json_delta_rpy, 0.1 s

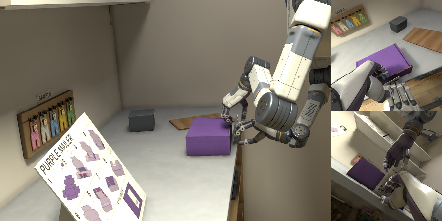R 316 -43 821, 88 1 -47, 47 1 88, 16, tips 15 32 125, 21 62 125, 4 62 125, -12 63 121, -28 65 109. L 323 -46 904, -13 -28 -95, -99 -3 14, 34, tips 15 -23 124, 21 -71 125, 4 -71 125, -12 -72 121, -27 -74 109. Base. Camera 248 1558 1335, 21 -95 -23, -98 -19 -8

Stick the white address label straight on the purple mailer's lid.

{"left": {"position": {"x": 0.7, "y": 0.6, "z": -0.5}}}
